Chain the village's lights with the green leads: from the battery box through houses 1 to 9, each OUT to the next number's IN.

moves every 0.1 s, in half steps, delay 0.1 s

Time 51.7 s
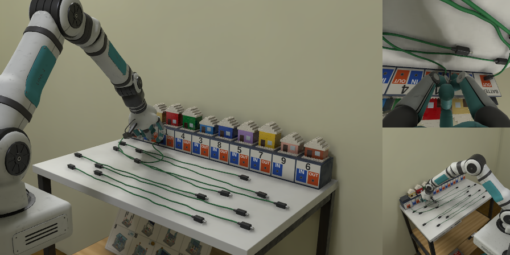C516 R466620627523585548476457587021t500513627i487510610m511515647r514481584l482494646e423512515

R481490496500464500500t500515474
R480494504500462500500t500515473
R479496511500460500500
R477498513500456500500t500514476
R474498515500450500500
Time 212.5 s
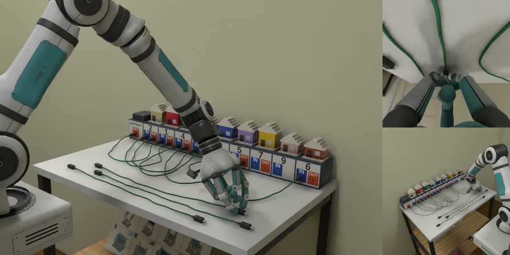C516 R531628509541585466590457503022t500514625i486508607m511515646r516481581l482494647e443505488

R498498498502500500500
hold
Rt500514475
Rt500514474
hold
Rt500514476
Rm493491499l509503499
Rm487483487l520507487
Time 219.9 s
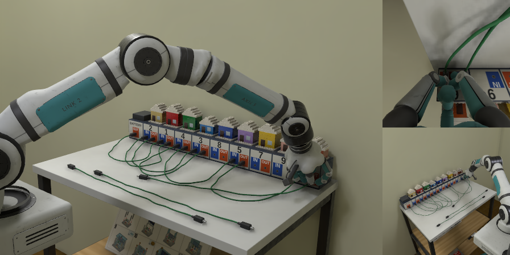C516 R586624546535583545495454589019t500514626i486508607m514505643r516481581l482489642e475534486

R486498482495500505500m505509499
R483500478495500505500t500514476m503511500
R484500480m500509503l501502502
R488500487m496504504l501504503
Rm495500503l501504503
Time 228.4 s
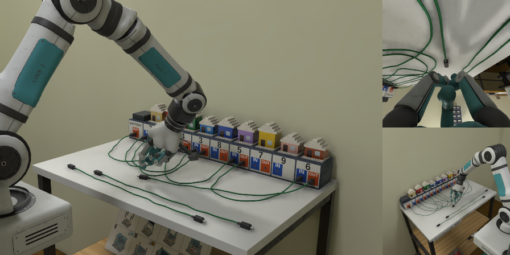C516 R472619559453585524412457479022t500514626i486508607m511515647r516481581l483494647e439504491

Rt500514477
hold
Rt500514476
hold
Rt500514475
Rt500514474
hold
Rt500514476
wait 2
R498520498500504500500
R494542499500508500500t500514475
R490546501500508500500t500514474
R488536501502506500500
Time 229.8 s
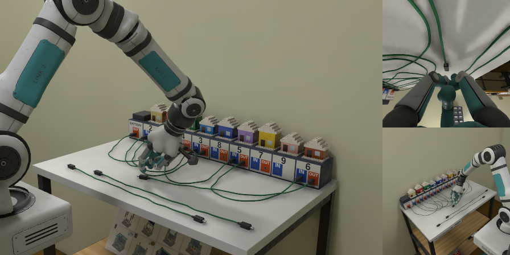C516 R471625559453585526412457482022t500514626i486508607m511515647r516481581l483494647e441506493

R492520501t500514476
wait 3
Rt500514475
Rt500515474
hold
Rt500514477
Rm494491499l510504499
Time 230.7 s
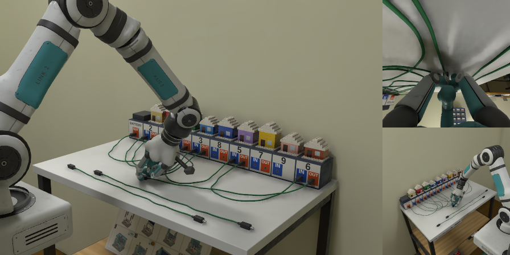C516 R470629559454585527411457484022t500514625i486508607m511515647r516481581l483494647e442506493

Rm487483487l520507487
Rt500514476m487483487l521507487
Rt500514475m487483486l520508486
Rt500514473m485486485l518511485
Rt500514474m483487485l517512485
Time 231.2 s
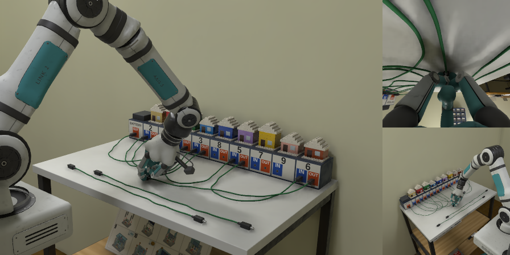C516 R470628559454585527411457484017t500514626i486508607m509507645r516481581l491494644e442506493

Rt500514476
hold
hold
hold
R500480498500508500500
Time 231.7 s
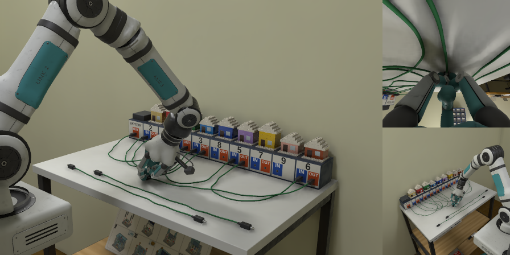C516 R470629559454585527411457484017t500514626i486508607m508508644r516481581l491494643e442506493

R500460498500518500500
R506450499500532500500
R514454502500548500500
R532470512500560500500
R549488522500564500500
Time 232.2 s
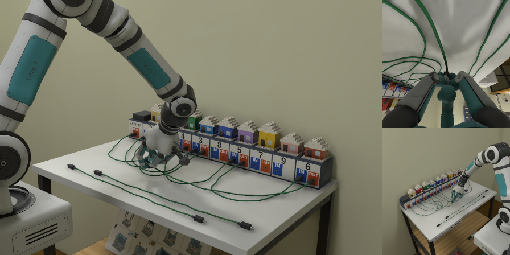C516 R473618561466585541411457515017t500514626i486508607m508508644r516481581l491494643e434500486

R558498529500566500500
R558500531500566500500
R556498532500568500500
R560498531502568500500
R571498526502566498500
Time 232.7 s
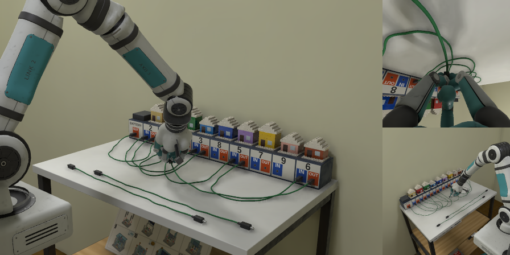C516 R490619570496585553437457564017t500514625i486508607m508508644r516481581l491494643e433500486

R586500516502566498500
R607500502502562500500
R623498488502554500500
R632498474502548498500
R629500471502542498500
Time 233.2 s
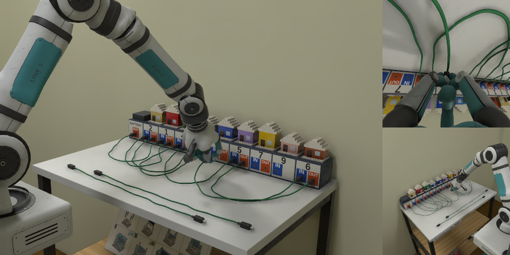C516 R517619571522584549475456586017t500513626i486508607m508508644r516481581l491494643e439503489

R616508478502534498500
R600516492502526498500
R569522506502514498500
R540522511
R515514508
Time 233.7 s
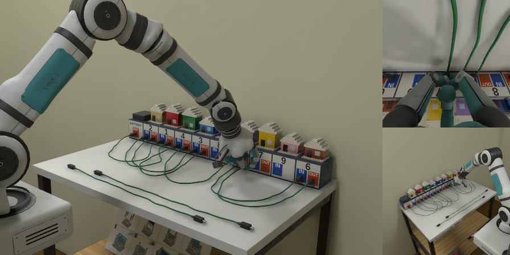C516 R544623569533583544495455589017t500514626i486508607m508508644r516481581l492494643e453513494

hold
hold
hold
hold
R505498505500492498500
R512496513500486498500
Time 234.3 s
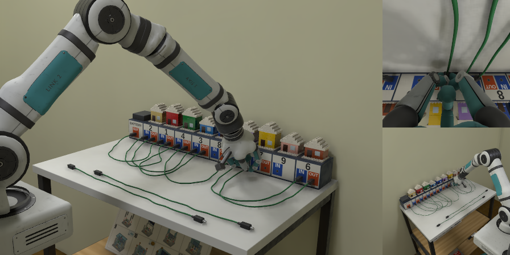C516 R544624569534583544494455589017t500514626i486508607m508508644r516481581l492494643e454514495

R514496513500490500500
R509498511
R507498511
R507498511
R509498511
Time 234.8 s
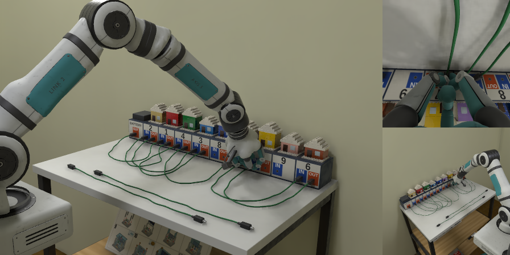C516 R547624573531583546489455589017t500514625i486508607m508508644r516481581l492494643e456517496

R509498511
R512500513
R512500513
R509500511
hold
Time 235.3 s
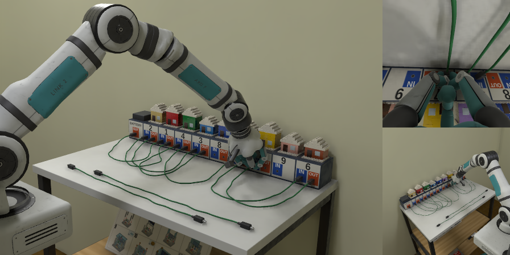C516 R549624575531583546489455589017t500514626i486508607m510506643r516481581l493492642e457519497

R502500498
R497500494
R497500494
hold
hold
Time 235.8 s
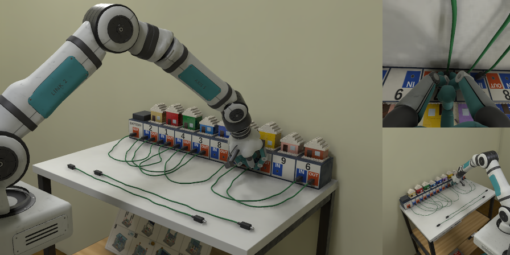C516 R549624575531583546489455589017t500514626i486508607m509507643r516481581l493493642e457519497

R500498498
Rt500514474m496499496l500503497
Rm506508500l490497500
Rt500514476m506508500l490496500
Rm507508499l490496499
Rm503506501l492499502
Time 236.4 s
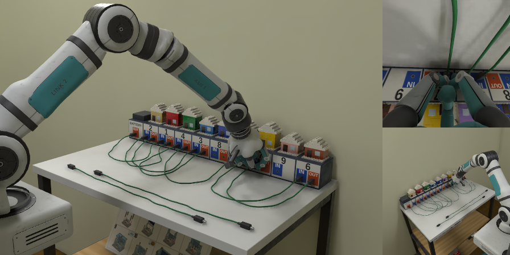C516 R549624575531583546489455589022t500514626i486508607m514513643r516481581l485490642e457519497

Rm498502503l498503504
Rt500514475m495498503l503505503
Rt500514474m496498502l503504502
Rm497498501l502502501
Rt500514476
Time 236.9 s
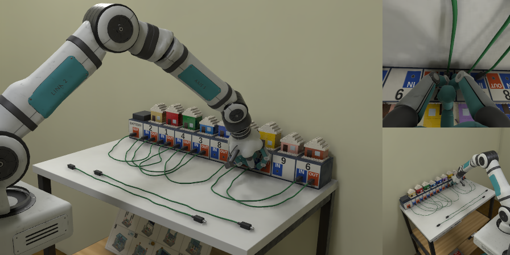C516 R549624575531583546489455589022t500514625i486508607m511515646r516481581l482494646e457519497

Rl500501501
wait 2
R490486483498500500500
R480472464496504502500t500515474
R473468441496518502500
R471476423498532502500t500514476
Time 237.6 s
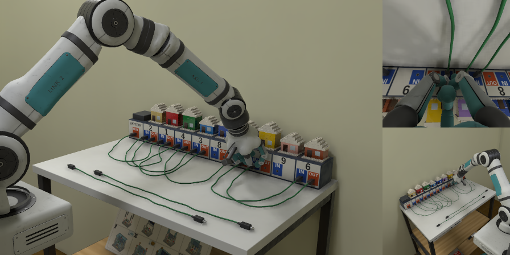C516 R546621570532584544492456590022t500514625i486508607m511515646r516481581l482494646e455516495

R475486420498540502500t500514477
R479494426498542502500
R484500433500540500500t500514476
R487500439500538500500t500514475
R488498445500536500500t500514474
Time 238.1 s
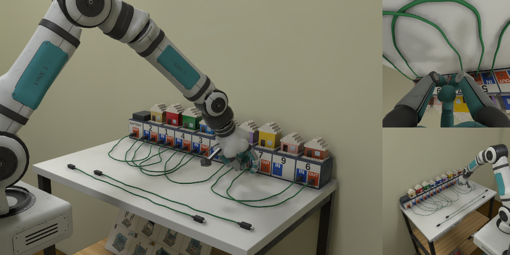C516 R540619549545585528527457586022t500514626i486508607m511515646r516481581l482494646e443505487

R490498445500534500500
R489498443500534500500t500514476
R489498441498538500500
R486498435498542500500
R485500425500548500500
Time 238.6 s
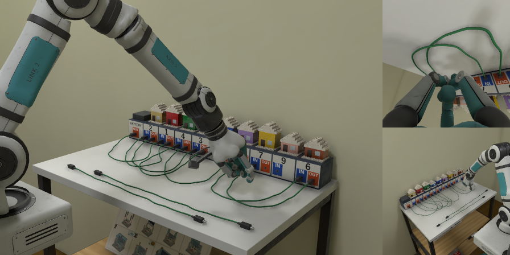C516 R537619533552585512554457573022t500514626i486508607m511515646r516481581l482494646e438501483

R484498411500556500500t500514475
R480498402500562500500t500514474
R482498395500566500500
R482498395500566500500t500514476
R485498405500560500500
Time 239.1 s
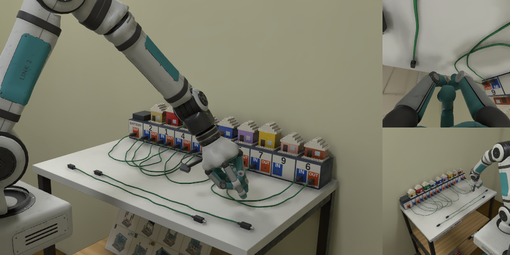C516 R533619509551585486582457538022t500514625i486508607m511515646r516481581l482494646e435499480

R486500417500552500500
R489500439500540500500
R493498461500526502500t500514475
R495498478498514502500t500514474
hold
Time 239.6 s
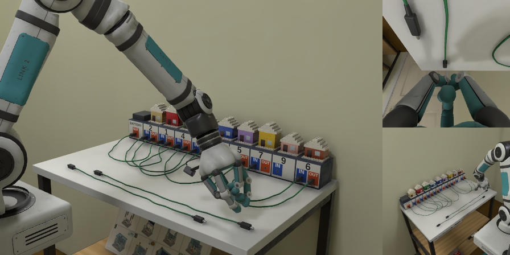C516 R530619492542585469590457506022t500514626i486508607m511515646r516481581l482494646e435498477

Rt500514476
hold
hold
R502520498
R506542497
R509546493t500515474
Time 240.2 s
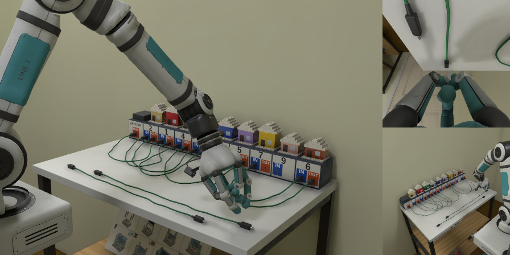C516 R530620492542585468590457505022t500514626i486508607m511515646r516481581l482494646e437499478

R511536491502500498500
R507520493t500514476
Rt500514477
hold
R498498498t500514476
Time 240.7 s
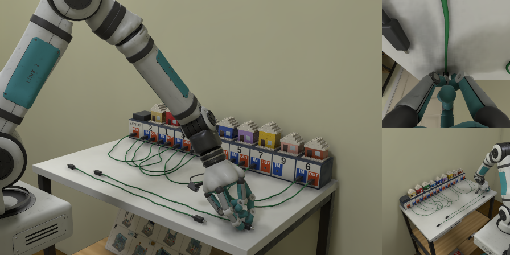C516 R532628490542585468590457505022t500514626i486508607m511515646r516481581l482494646e442502480

Rt500514475
Rt500514474
hold
Rt500514476
Rm494491499l510503499
Rm487483487l520506487
Rm487483486l520506486
Rm487484485l520507485
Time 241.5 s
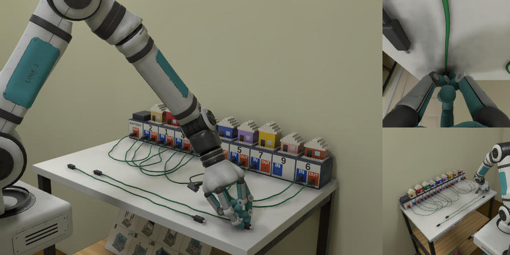C516 R532628490542585468590457505017t500514626i486508607m508507643r516481581l490494644e442502480

Rt500514474m485486485l518511485
Rm482488485l517513485
Rt500514476
hold
hold
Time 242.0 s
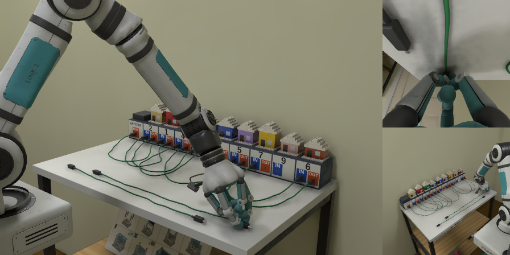C516 R532628490542585468590457505016t500514626i486508607m508507643r516481581l490494643e442502480

hold
R498480498500494500500
R498462500500484500500
R501450510500470500500
R505452530500456500500
R514470567500444498500
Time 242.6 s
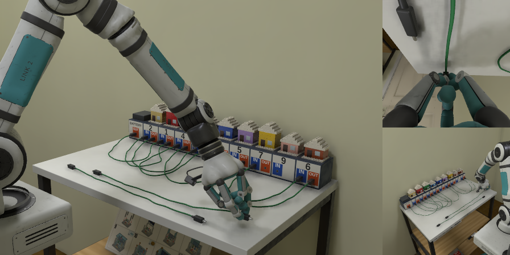C516 R533621492547585475588457519016t500514625i486508607m508507643r516481581l490494643e435498476

R522488602500438498500
R526498618500436498500
R526500618500436498500
R525500608502442498500
R523500594502448498500
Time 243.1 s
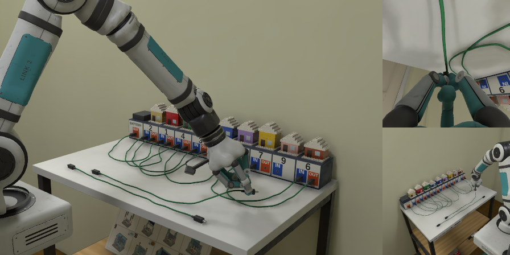C516 R539618521554584504563456564016t500514626i486508607m507507643r516481581l490494643e438500481

R521500578502456498500
R518498568502462498500
R515498561502466498500
R512498555502468500500
R514500555502470500500
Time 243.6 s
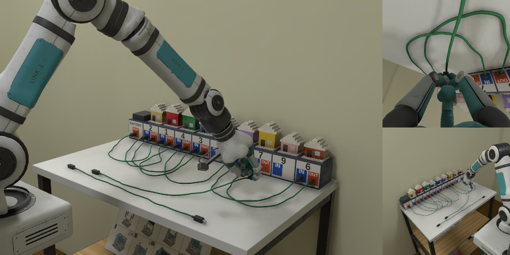C516 R544619541550583524535455582016t500514626i486508607m507507643r516481581l490494643e444504485

R515500557502468498500
R515502559500466498500
R517504558500466500500
R518512552502466500500
R517520542502468498500
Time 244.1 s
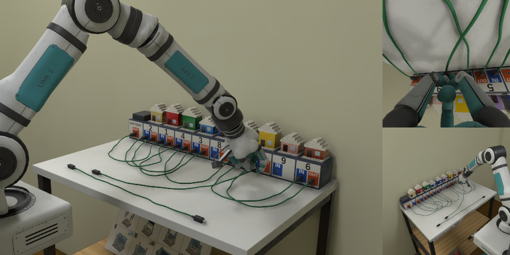C516 R548619556543583536513455588016t500514625i486508607m507507643r516481581l490494643e450509489

R514520531502476498500
R508514519500482500500
R503506508
hold
R498498498502500500500
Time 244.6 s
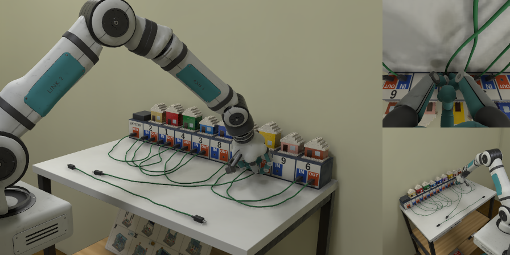C516 R551624564535583544495455589016t500514625i486508607m507507643r516481581l490494643e456515492

hold
hold
R505498505
R510498513
R510498515
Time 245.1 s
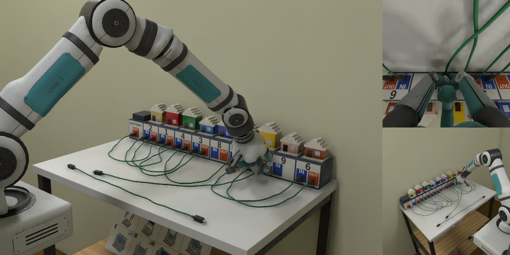C516 R552624565535582545495454589016t500513626i486508607m507507643r516481581l490494643e457516493

R507498511500500498500
R507498509
R509496511
R507498511
R507498509
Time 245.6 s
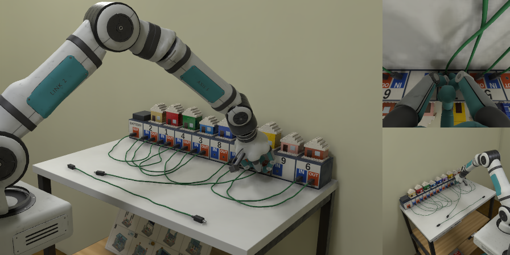C516 R554624568535582545495454589016t500514626i486508607m508507643r516481581l490494643e458519495

R507498509
R507500511
R507500509
hold
R500498500
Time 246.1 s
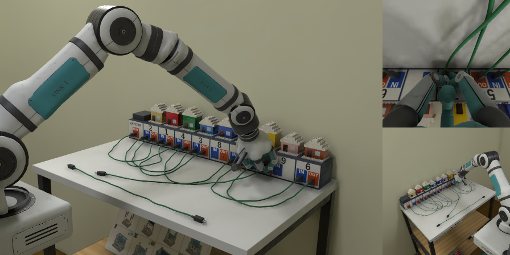C516 R556624570535582545495454589016t500514625i486508607m509505642r516481581l491492642e459520496

R498500498
R498500498
hold
hold
Rt500515474m496500497l502504496
Rt500514476m506509500l490497500
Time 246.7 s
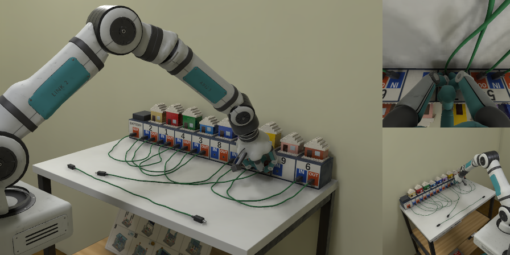C516 R555624570535582545495454589016t500514625i486508607m508505642r516481581l490493643e459520495

Rt500514477l490497500
Rm506509499l490497499
Rt500514475m505509502l494499501
Rm506509505l499501501
Rt500514474m503505505l501501502
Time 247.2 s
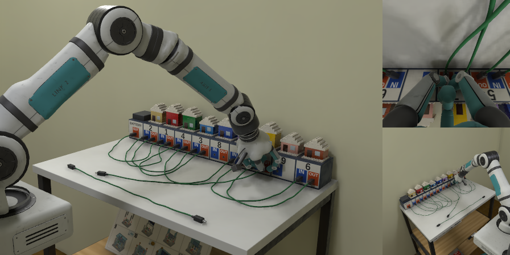C516 R556624570536582545495454589023t500514626i486508607m513515640r516481581l480490641e459520495

Rm501500504l502501501
Rt500514476m500495502
Rm500493502l501500500
Rm502492501l501500500
Rm504494500
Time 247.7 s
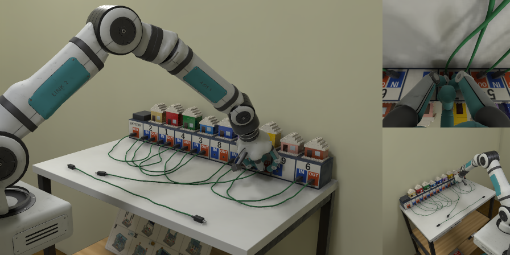C516 R556624570535582545495454589021t500514626i486508607m512513645r516481581l481491643e459520495

R498496496t500514475m506498498
R486486484498500502500t500515474m508505499
R472474471495496505500m507509499
R444470470494482503500t500514476m503511500
R417474476496466502500t500514477m496504502l501502502
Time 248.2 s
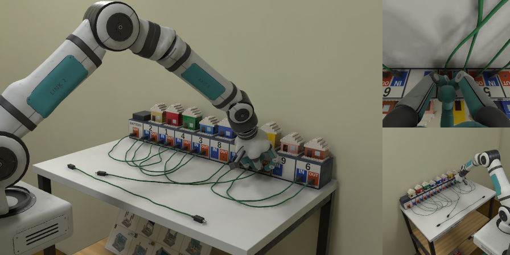C516 R551621566533584544493456590025t500514625i486508607m519515643r516481581l481491643e455514492

R395486484496452502500m493499502
R384494491498442500500m493496501l501502502
R375500497500436500500t500514475m496497501l501502501
R369498497500434502500t500514473
R367498499500432502500t500514474m499499501
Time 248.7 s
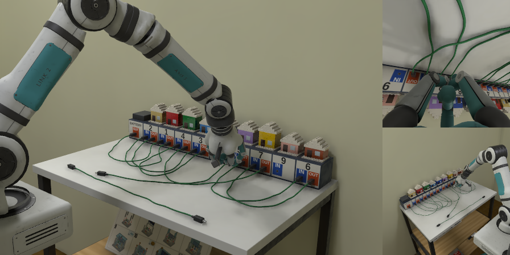C516 R524619563512585552456458580023t500514626i486508607m512516645r516481581l482493646e446506487

R365498502500432502500t500514476
R365500502500432502500
R365500502500430502500
R367498501500430500500
R367498501500432500500
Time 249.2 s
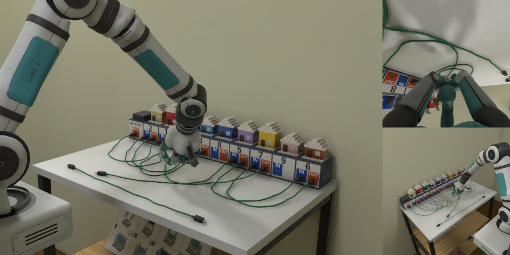C516 R488619564480585549419458540022t500514626i486508607m511515646r516481581l483494646e437501486

R366500504500432502500t500514474
R368500505498432502500
R378498504498438502500t500514476
R394498504500446502500
R420500501500458502500
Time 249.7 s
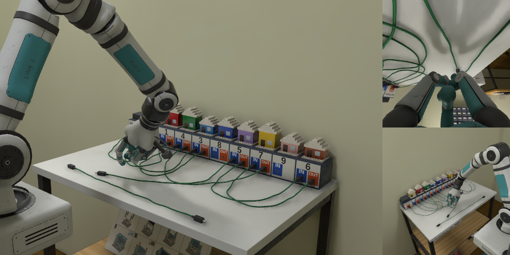C516 R453619565455585528410458486022t500514625i486508607m511515646r516481581l483494646e429499489

R446500500500472500500
R474498499500486500500
Rt500515474
hold
Rt500514476
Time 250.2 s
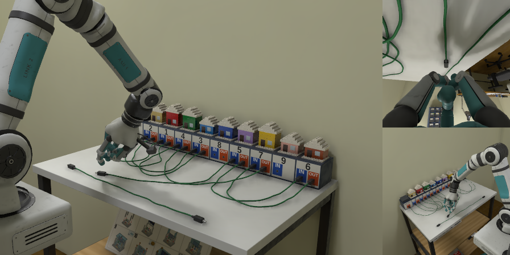C516 R440619565450585517416458467022t500514625i486508607m511515646r516481581l483494646e426499491

Rt500514477
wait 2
R498520498t500514474
R494540499
R490546501
R488536501502498500500t500514476
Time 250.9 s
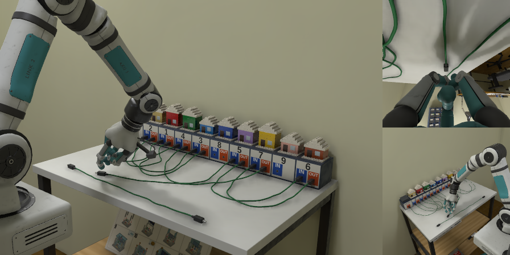C516 R439625565450585517416457467022t500514625i486508607m511515646r516481581l483494646e428501495

R492520501
hold
hold
Rt500514475
Rt500514474
hold
Rt500514476
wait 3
R502496496
Rt500515474
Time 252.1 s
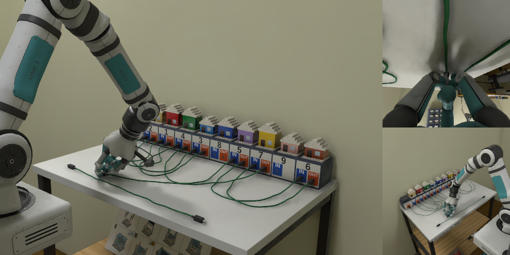C516 R438629566450585517416457466022t500513626i486508607m511515646r516481581l483494646e428502496

hold
Rt500514476
Rt500514477
Rm494491499l510503499
R500498498t500514476m487483487l520507487
Rt500514475m487483487l520507487
Rt500514474m487484486l520507486
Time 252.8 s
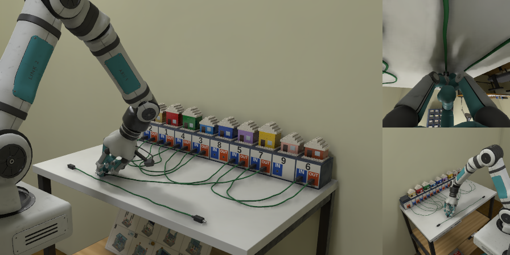C516 R438628566450585517416457466017t500514626i486508607m508508644r516481581l490495644e428502496

Rm484486485l518510485
Rt500514476m483487485l517512485
hold
hold
Rl517511486
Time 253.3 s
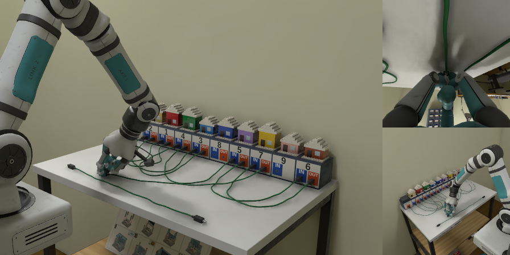C516 R438628566450585517416457466017t500514626i486508607m509507644r516481581l491494643e428502496

hold
hold
R500482498500508500500
R500464498500518500500
R504452500500534500500
R513454507500548500500
